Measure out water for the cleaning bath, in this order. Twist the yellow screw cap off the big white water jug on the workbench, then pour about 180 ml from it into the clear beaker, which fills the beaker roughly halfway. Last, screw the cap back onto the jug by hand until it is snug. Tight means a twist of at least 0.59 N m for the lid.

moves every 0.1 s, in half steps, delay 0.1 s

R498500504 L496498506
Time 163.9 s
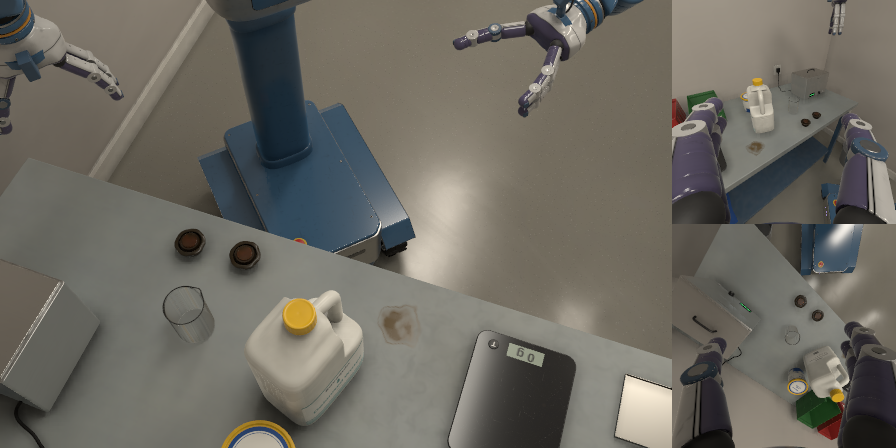C560 R399673400497600505590501544126t500425646i512574647m488574647e377630479 L546693428417517447447504585126t500575645i512426647m488426647e556646527

Rt500498499i500503499m500503499 L504496504
Rt500490494i500510495m500510495
Rt500481487i500520488m500520488
Rt500477483i500524484m500524484
Rt500482485i500520486m500520486
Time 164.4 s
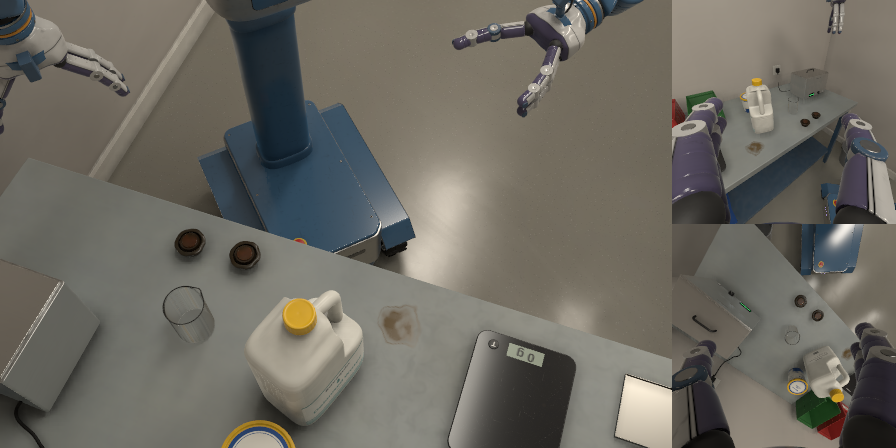C560 R398673399497600505590500543126t500408635i512591637m488591637e378630479 L547693428417517447446503584126t500575645i512426647m488426647e556646527

Rt500490491
hold
hold
hold
R500500506
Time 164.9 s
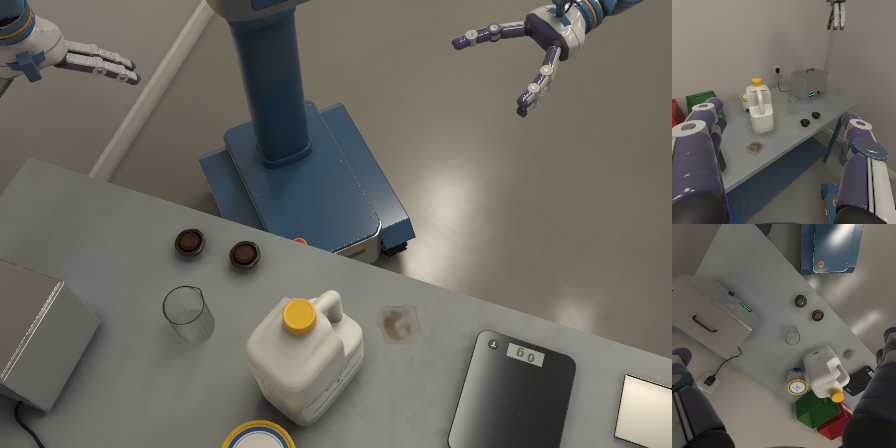C560 R398673399497600505590500543126t500398626i512602629m488602629e378630479 L547693428417517447446503584126t500575645i512426647m488426647e556646527

R512502501498504496500
R534508492493508490500
R559512480491514483500
R584516472488520475500
R610518465488526467500
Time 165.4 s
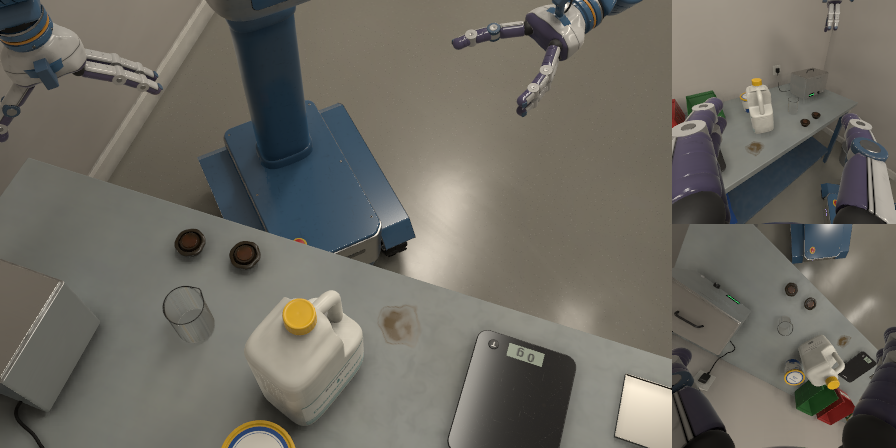C560 R411675394509600498593492535126t500398626i512602629m488602629e382630478 L546693428417517447446504584126t500575645i512426647m488426647e556646527

R630516459487534459500
R649514454489544451500
R661510451494554444500
R665506447500562436500
R665502443505570429500
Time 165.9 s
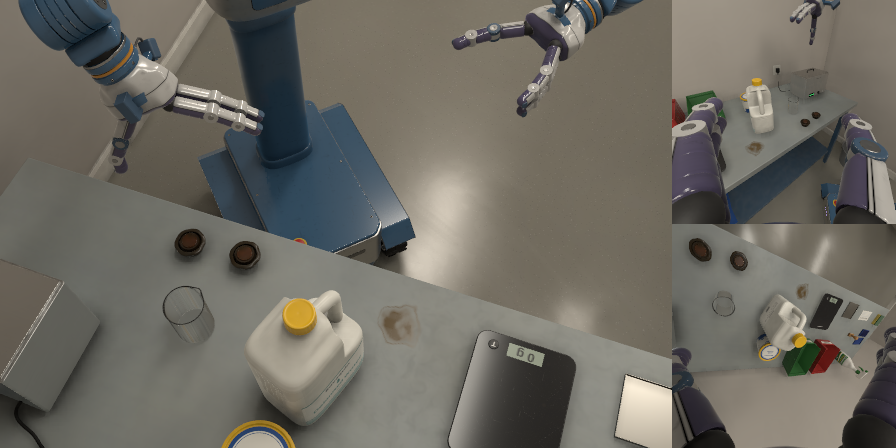C560 R453679380546587480588452495126t500398626i512603628m488603628e396629473 L547693428417517447446504584126t500575645i512426647m488426647e556646527

R654498438513576425500
R640502433521584422500
R612508430527586422500
R586520432531590422500
R554534438533592426500
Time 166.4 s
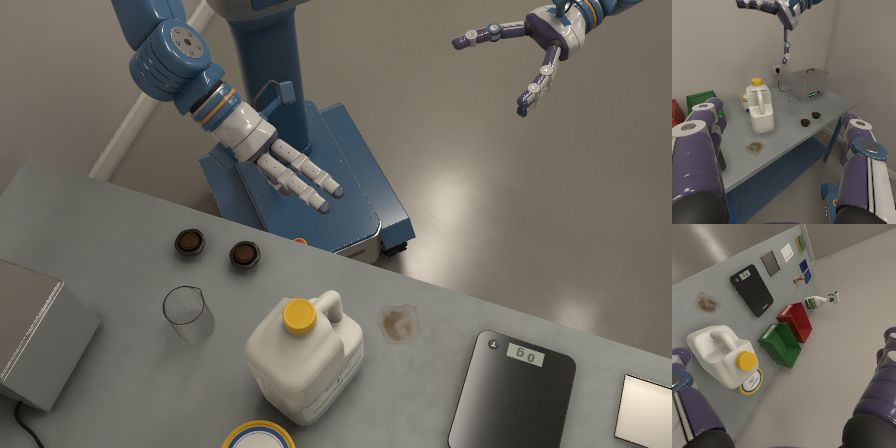C560 R487680361566554448514423437126t500398626i512603628m488603628e414632469 L547693428417517447446503584126t500575645i512426647m488426647e556646527

R527550446536592432500
R503570456538592435500
R482584471534590442500
R467590484529586448500
R460586499523578456500
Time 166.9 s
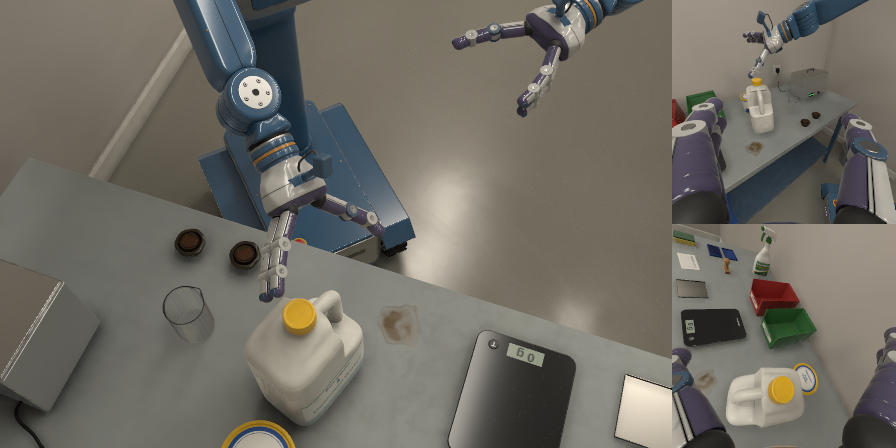C560 R488697347537546419426463445126t500398626i512603628m488603628e430638467 L547693428417517447446503584126t500575645i512426647m488426647e556646527

R457582511518566465500
R457574519514558473500
R461560521511546479500
R471542520507532486500
R483526515504518494500
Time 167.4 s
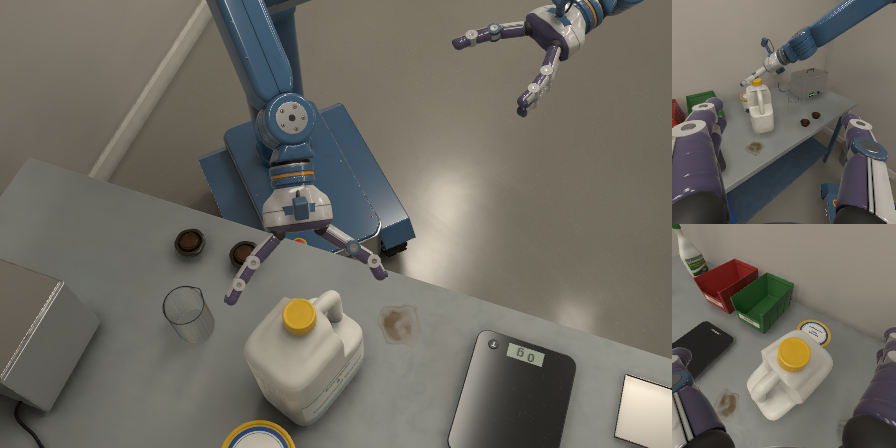C560 R479713348509551415402489483126t500398626i512603628m488603628e439643466 L547693428417517447446503584126t500575645i512426647m488426647e556646527

R491510511
hold
hold
hold
hold
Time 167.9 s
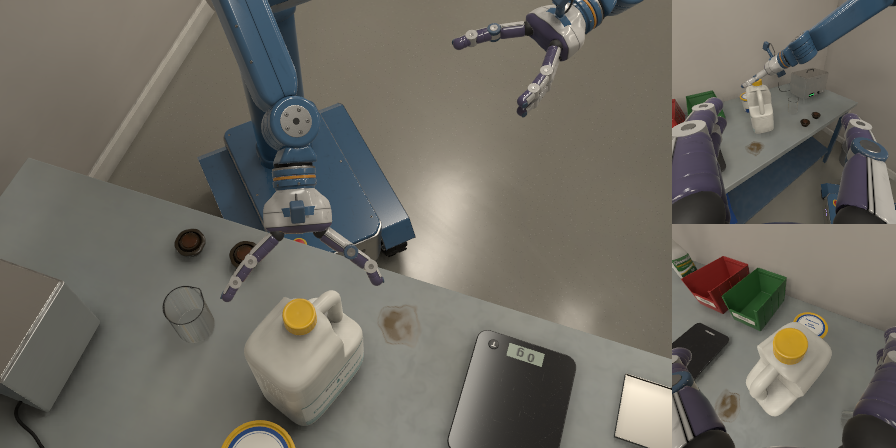C560 R478715349506552415402490486126t500398626i512603628m488603628e439643466 L547693428417517447446503584126t500575645i512426647m488426647e556646527

R495498508
hold
hold
R495502508
hold
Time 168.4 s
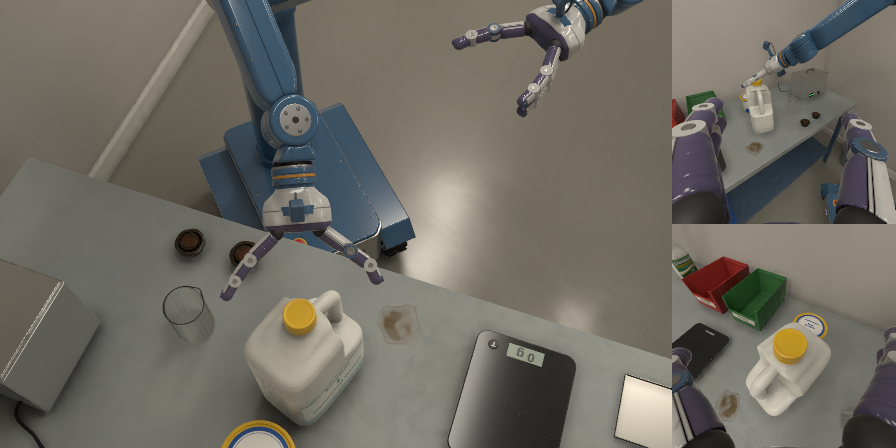C560 R478714349506552415402490486126t500398626i512603628m488603628e439643467 L547693428417517447446503584126t500575645i512426647m488426647e556646527

Rt500506505i500493504m500493504
R496502506500504498500t500512511i500486509m500486509
R496506506500508498500t500512510i500487508m500487508
R498512506502516498500t500507504i500495503m500495503
R500516504502524500500t500503502i500498501m500498501
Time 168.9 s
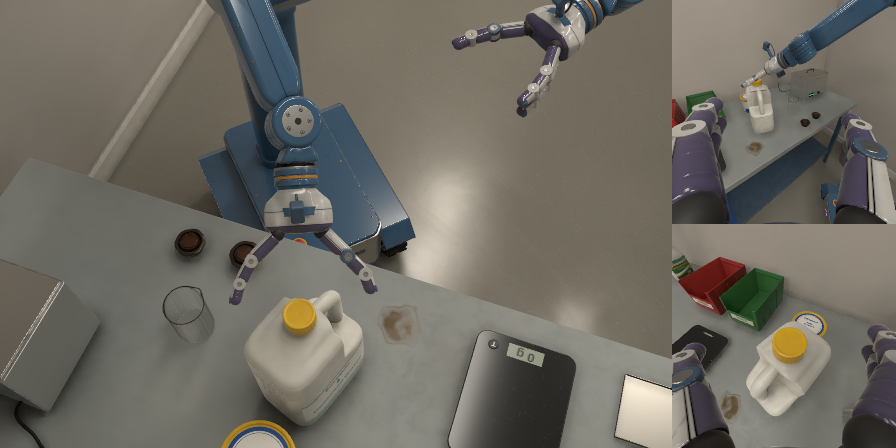C560 R478715349502553415401491492126t500410635i512590636m488590636e441644466 L546693428417517447446504584126t500575645i512426647m488426647e556646527

R502520504504530500500t500507505i500493504m500493504
R502522504504532498500t500518510i500484508m500484508
R502524504504534498500t500501501i500497502m500497502
R502524504504534500500t500494497i500504498m500504498
R502530506500532500500i500508496m500508496
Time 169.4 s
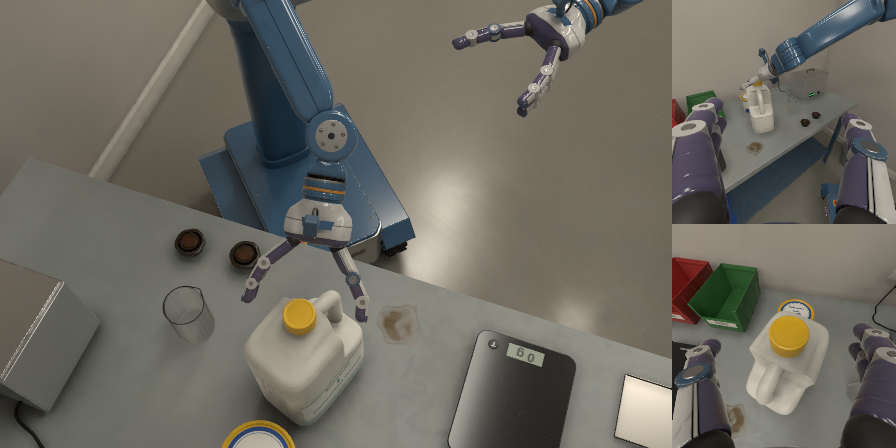C560 R478722348477556421403491522126t500416640i512583640m488583640e449655462 L547693428417517447446504584126t500575645i512426647m488426647e556646527

R502538506494528502500
R505550510486524507500
R501564514483520511500
R499574516477518514500
R497574516475516516500
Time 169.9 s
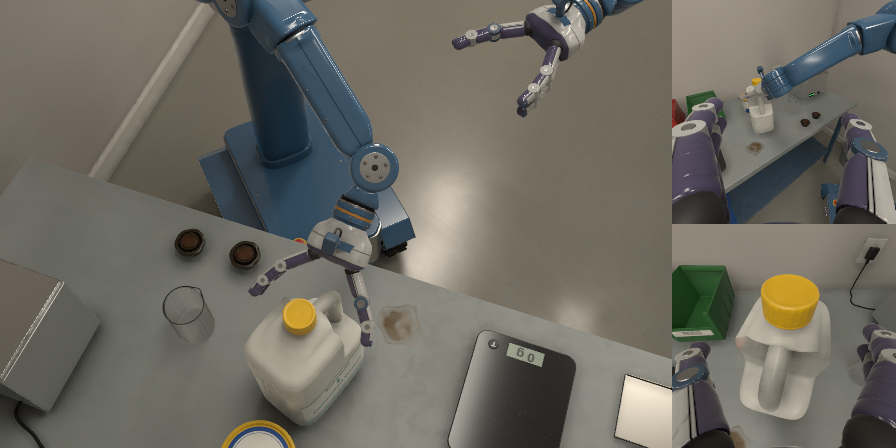C560 R479736349456544422411490544126t500411637i512588638m488588638e457674457 L547693428417517447446503584126t500575645i512426647m488426647e556646527

R491568513475510520500
R485556509475506520500
R478540507477502520500
R474530508479500519500
R477520510487498515500
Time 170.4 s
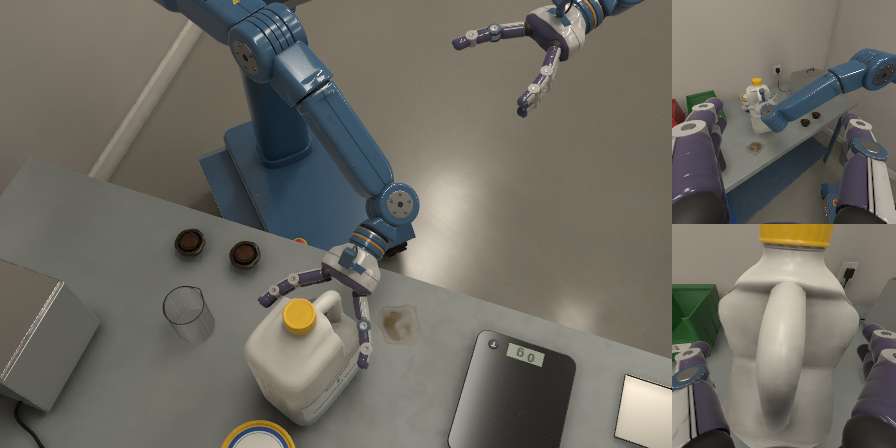C560 R478746347446518418416489553126t500411637i512588638m488588638e459697452 L547693428417517447446503584126t500575645i512426647m488426647e556646527

R479518513493498511500
hold
hold
R483512523
hold
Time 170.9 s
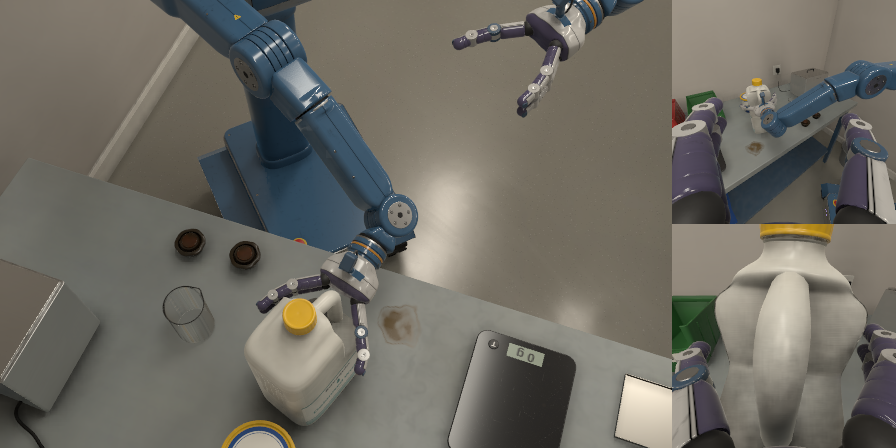C560 R477747346446512417416490553126t500411637i512588638m488588638e459701451 L547693428417517447446503584126t500575645i512426647m488426647e556646527

hold
hold
hold
R481514523
R482514525
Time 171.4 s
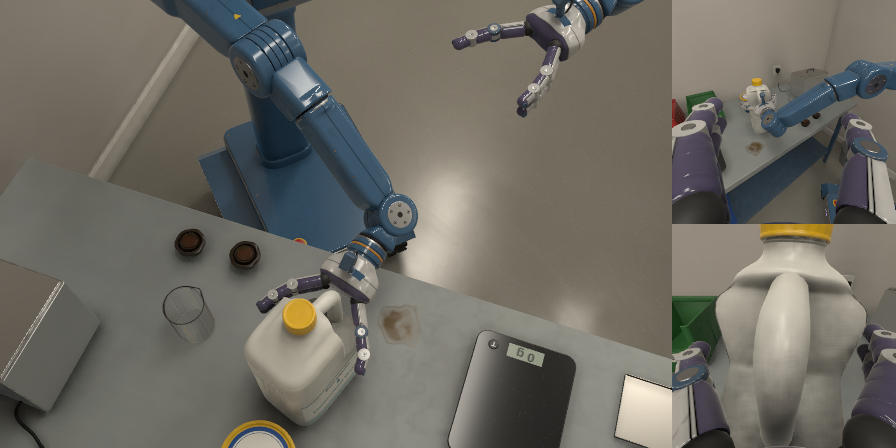C560 R477747346446512417416490553126t500411637i512588638m488588638e459701451 L547693428417517447446503584126t500575645i512426647m488426647e556646527

R482516525
hold
hold
hold
Rt500508505i500495503m500495503
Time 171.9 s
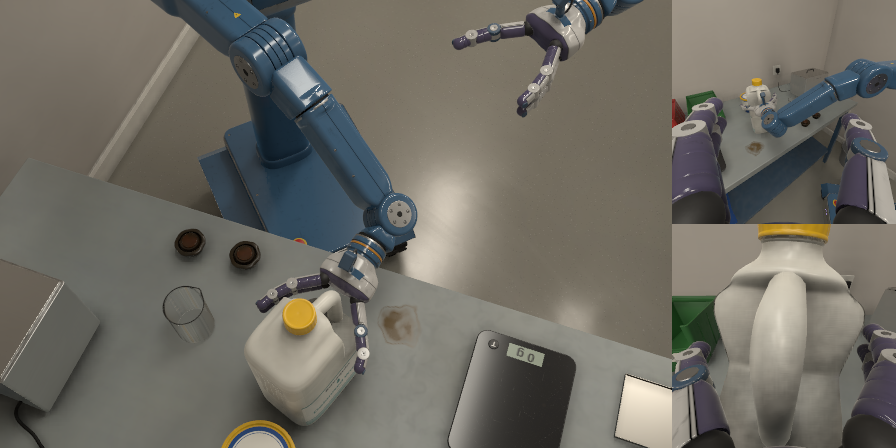C560 R477747346446512417416490553126t500411637i512588638m488588638e459700452 L547693428417517447446503584126t500575645i512426647m488426647e556646527

hold
Rt500507504i500495503m500495503
Rt500505503i500496503m500496503
hold
Rt500503502i500497503m500497503
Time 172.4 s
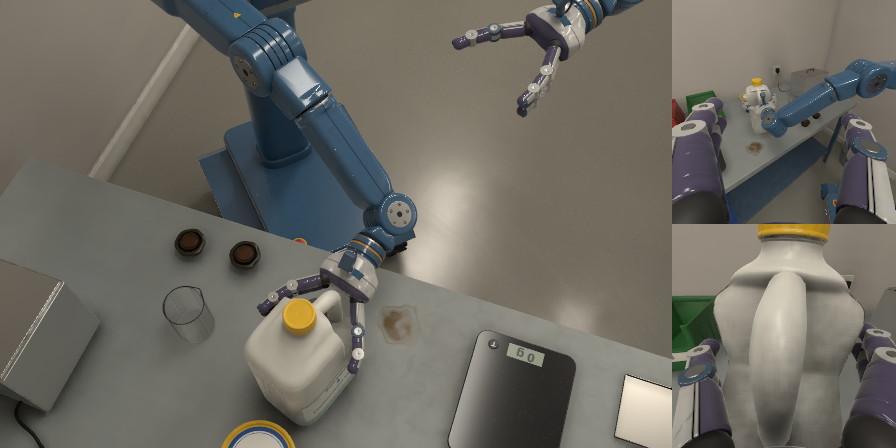C560 R477747346446512417416490553126t500420643i512582642m488582642e459700452 L547693428417517447446503584126t500575645i512426647m488426647e556646527

Rt500503502i500495503m500495503
Ri500494503m500494503
Rt500503502i500493503m500493503
Rt500503501i500494502m500494502
Rt500504500
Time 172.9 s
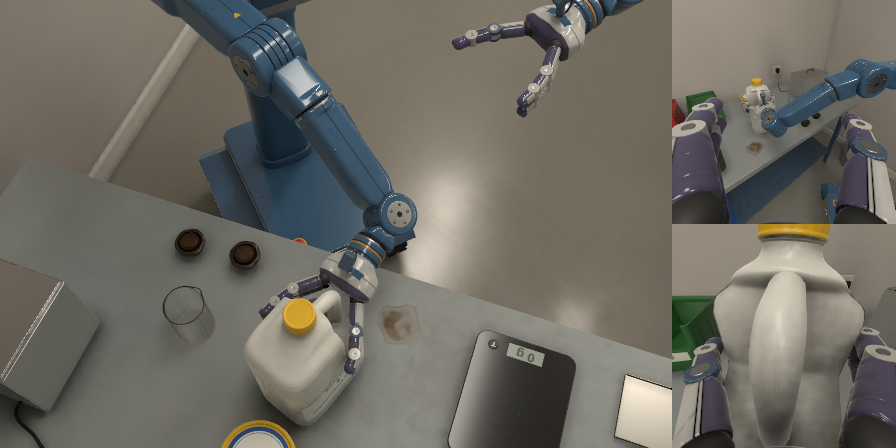C560 R477747346446512417416490553126t500424645i512574646m488574646e459700452 L547693428417517447446503584126t500575645i512426647m488426647e556646527

Rt500503500i500494501m500494501
Rt500503500i500499500m500495500
Rt500505500m500495500
Rm500496500
Rt500504500m500495500
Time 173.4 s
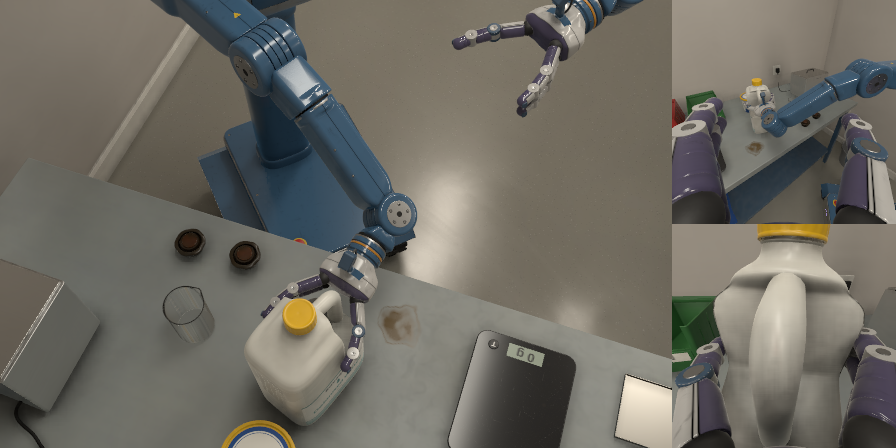C560 R477747346446512417416490553122t500431646i512572646m488567647e459700452 L547693428417517447446503584126t500575645i512426647m488426647e556646527

Rt500503500m500501500
Rt500503500m500501500
Rt500503500
Rt500501500i500499500m500499500
Rt500512503i500487504m500487503
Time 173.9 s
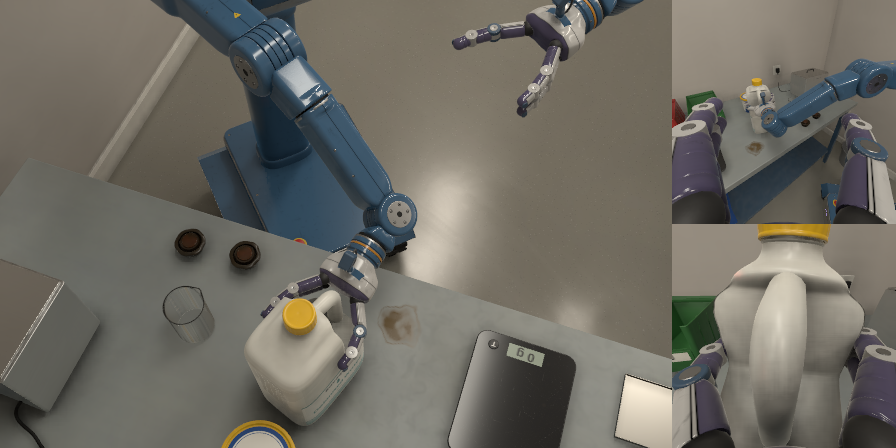C560 R477747346446512417416490553119t500435645i512572646m488568646e459700452 L547693428417517447446503584126t500575645i512426647m488426647e556646527

Rt500528503i500474505m500475503
Rt500541501i500466505m500466503
Ri500470504
Rt500541499i500470504m500467502
Ri500469504m500466502
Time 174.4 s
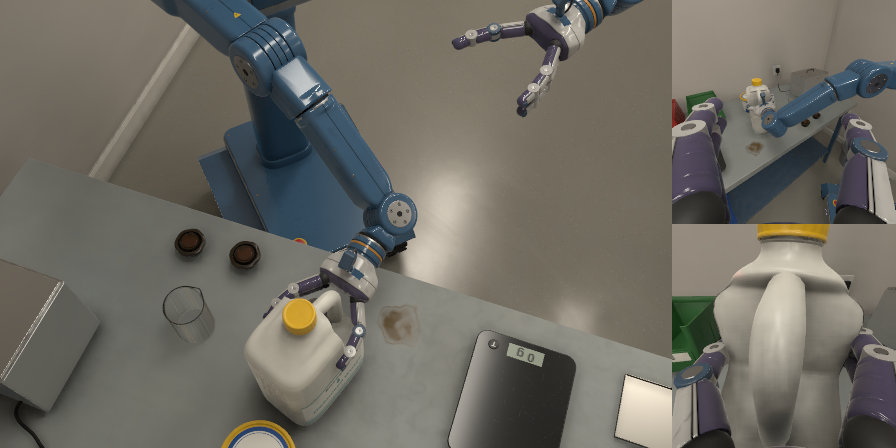C560 R477747346446512417416490553112t500437647i512567647m488565647e459700452 L547693428417517447446503584126t500575645i512426647m488426647e556646527

hold
hold
hold
hold
R483510521 L496498504498500496500t500488500i500512500m500512500
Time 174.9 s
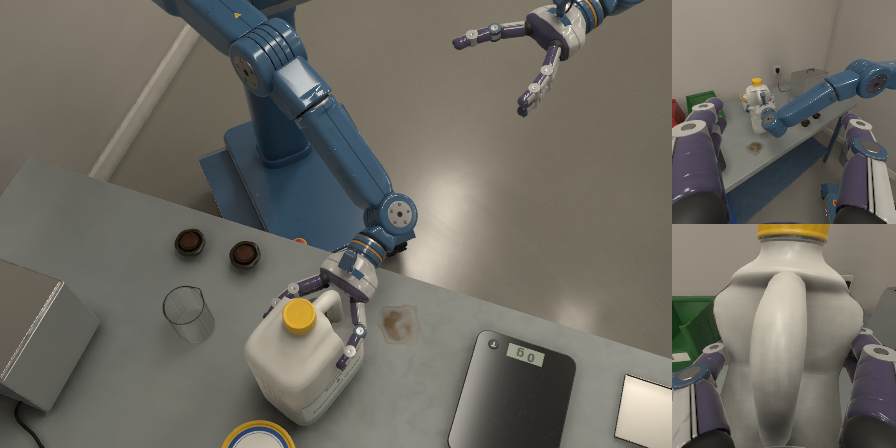C560 R477747346446512417416490554112t500437646i512567647m488565647e459700451 L547693428417517447446503584126t500575645i512426647m488426647e556646527

R483504521 L494498504495504492500
R483492521 L494496502491508487500t500489500i500511500m500511500
R485478519504496506500 L494496502487510479500t500493499i500510499m500510499
R487462517502494506500 L494494504480514471500t500494500i500511500m500511500
R489446519500490504500 L493490509478516467500t500494500i500511500m500511500
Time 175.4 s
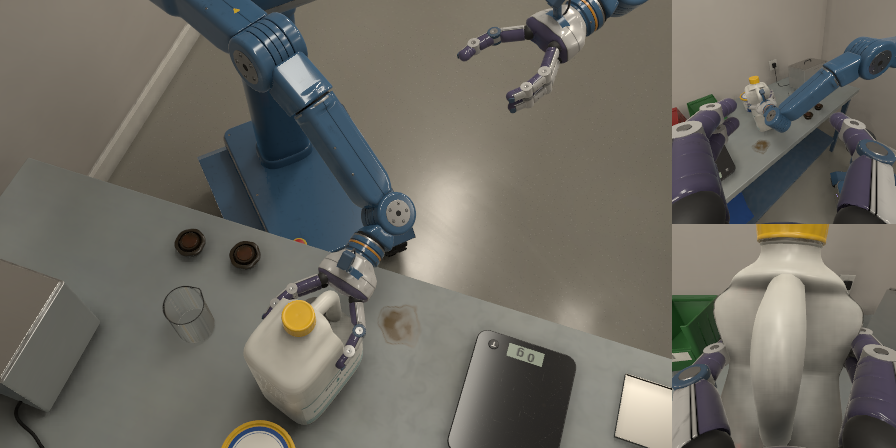C560 R477744345447513416415489552111t500438646i512567647m488565647e459694452 L546694426416525452456520587097t500559646i512445647m488445647e554646525

R493434520498484500500 L493490513476520466500t500494500i500505500m500505500
R491448523500480500500 L493490514474522464500t500493500i500504500m500504500
R489468521500472502500 L493492511474522464500t500498500
R487484519500468502500 L492494505476524466500t500489501i500513500m500513500
R491482515498466500500 L492494505476526468500t500497500i500501500m500501500
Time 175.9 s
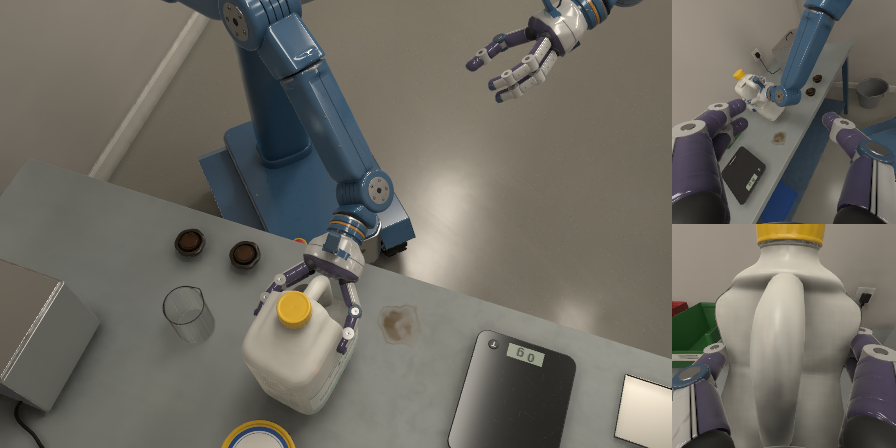C560 R476737347467512406406489532111t500438646i512567647m488565647e457674456 L545693426418542462486550586081t500551646i512454647m488454647e549644521

R491482515498464500500 L491494509476526468500t500494500i500504500m500504500
R495482522498464500500 L491492511476526468500t500502499i500495500m500495500
R502482530498462500500 L491492511476528468500
R510482537498464502500 L491492511478528467500
R517484543498464502500 L493492509478530469500
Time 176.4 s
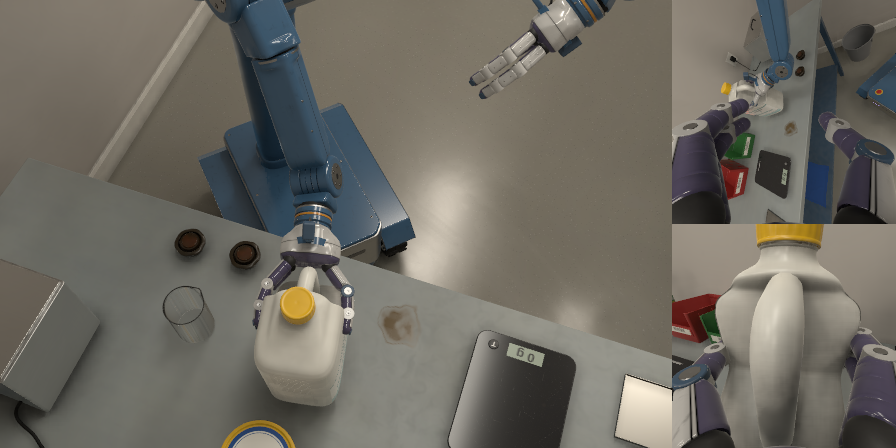C560 R477737350501512401401490498111t500438646i512567648m488565647e452663458 L543693425424559472524565572079t500549646i512453647m488453647e543643516

R525484548498464500500 L491494509478530469500
R530486554500462500500 L491496509478532469500
R532484556498462500500 L491492509480532471500
R532482556498464500500 L489492511480534473500
R532484554498464500500 L489494511482534473500
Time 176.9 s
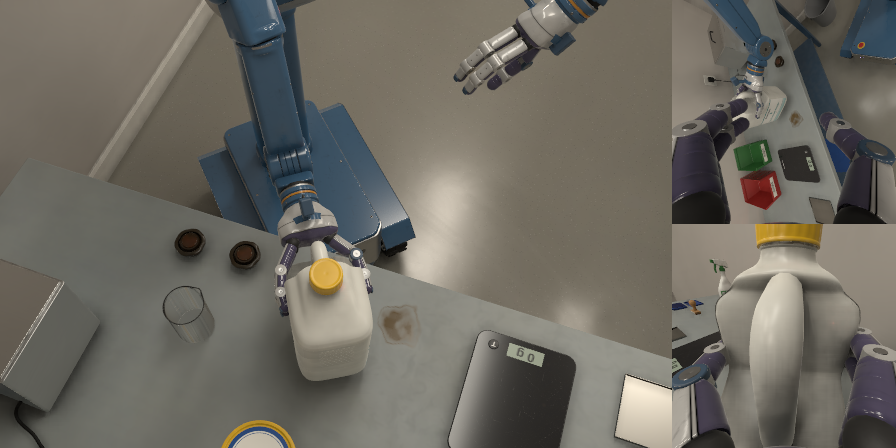C560 R486737362534512407407490465111t500438646i512567648m488565647e450658460 L542693424435574481561565545080t500549645i512452647m488452647e538643512

R533484552498462500500 L489496509482534473500
R534486552498462500500 L487498511484536473500
R532484552496462500500 L485498513486536473500
R532484552496462500500 L487498513486536475500
R531482550496462500500 L487498513486538477500
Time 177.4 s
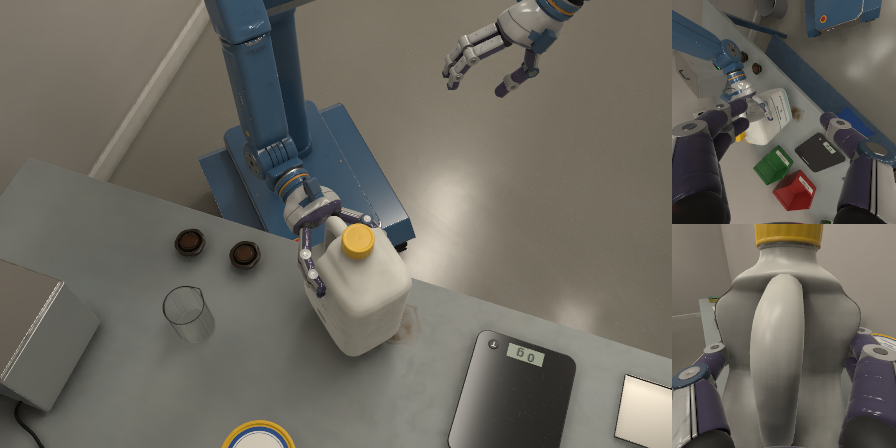C560 R496737375564512424425489435111t500438646i512567648m488565647e445655458 L541693423450586489585551512080t500549645i512452647m488452647e531643508

R531484550498464500500 L487500513488538477500
R533484550498462500500 L485502515490538477500
R533484550498462500500 L483502515492538476500
R533484550496462498500 L485502515492538476500
R533486550496462498500 L485502515494540476500
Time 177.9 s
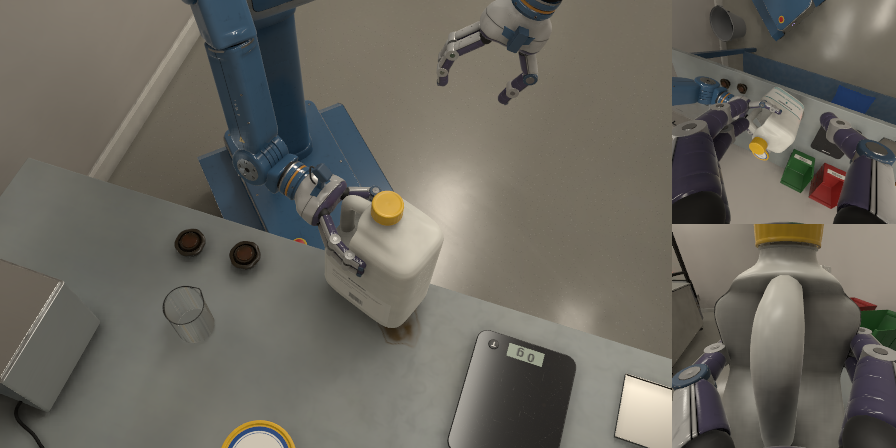C560 R507736387586512450451489413111t500438646i512567648m488565647e441655455 L539693422468595495592530475080t500549645i512452647m488452647e524642505

R531486548498462500500 L485502515495540478500
R533484548498462500500 L485502515497540478500
R535484548496462498500 L485502515497540478500
R535486550496462498500 L487502515499538478500
R533486548498464500500 L487502515499536480500
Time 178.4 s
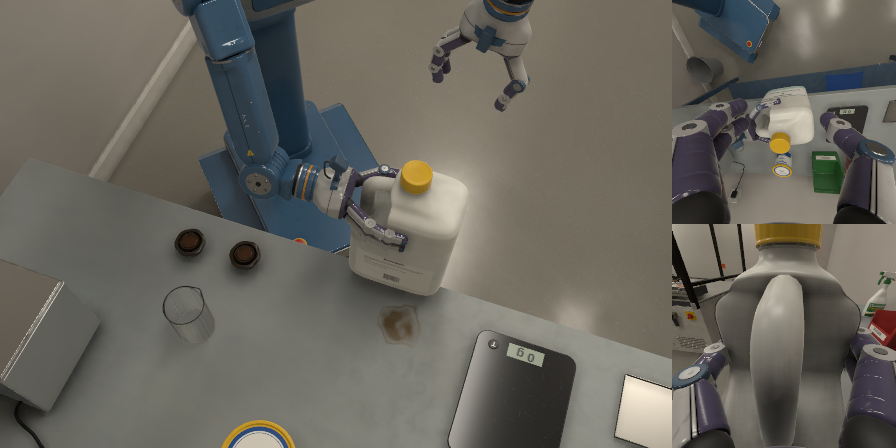C560 R517737399598512482484489402111t500438646i512566648m488565647e441658452 L538692421488599499581510442080t500549645i512452647m488452647e516642504

R533484548498464500500 L487500513499532482500
R535484550498462498500 L487500515499526486500
R535486550498462498500 L489500515501518490500
R535486548498464498500 L493500514502512494500
R535486546498464498500
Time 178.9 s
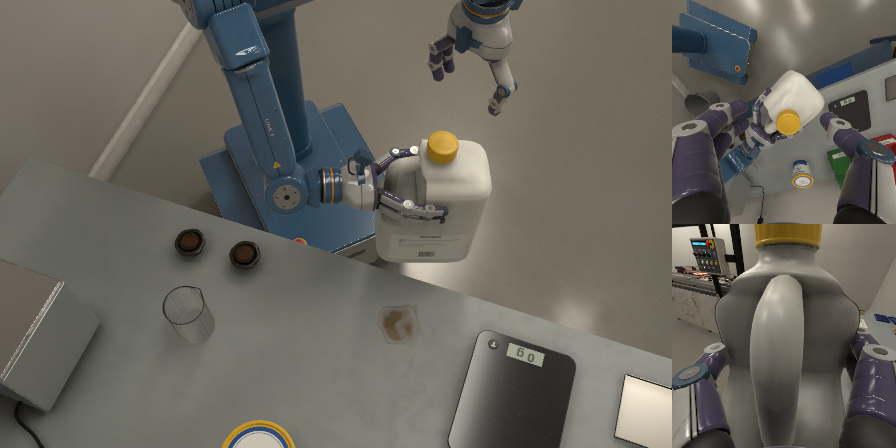C560 R528736412597512520521489403111t500438646i512566648m488565647e445664451 L537692421499600501566501425080t500549645i512452647m488452647e512641503

R535486548498466498500 L493500516
R529484544498470498500
R521484539498476498500
R510486527498484498500 L491500517
R503486520498490498500
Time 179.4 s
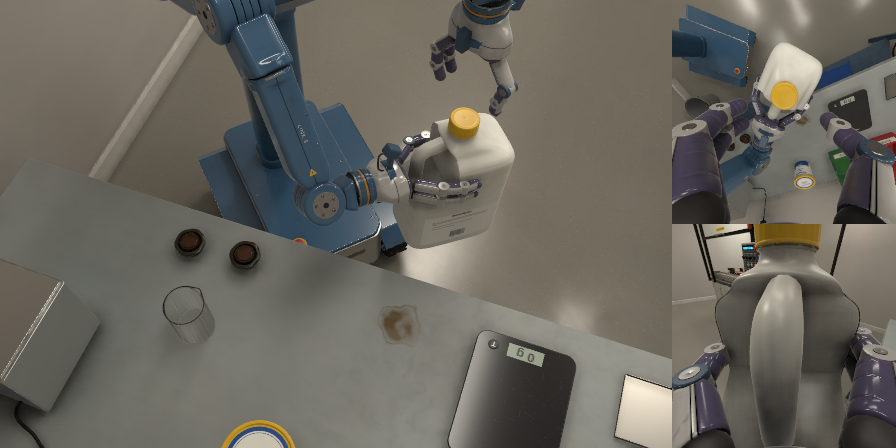C560 R535736420590512541542489410111t500438646i512566648m488565647e450671451 L537692421499600501566501425080t500549645i512452647m488452647e511641503

hold
R497486510
hold
hold
R495486510498500498500
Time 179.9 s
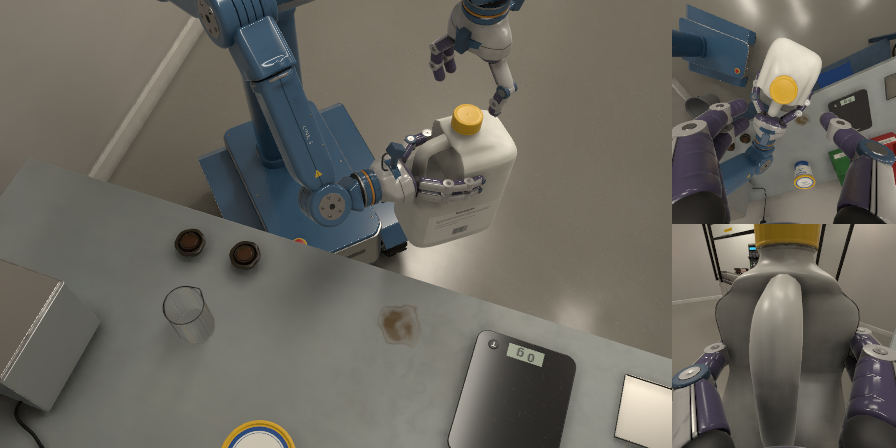C560 R535736420590512542544489411111t500438646i512566648m488565647e450672451 L537692421499600501567501425080t500549645i512452647m488452647e511641503

hold
hold
hold
L491498519
R495484510 L489496521
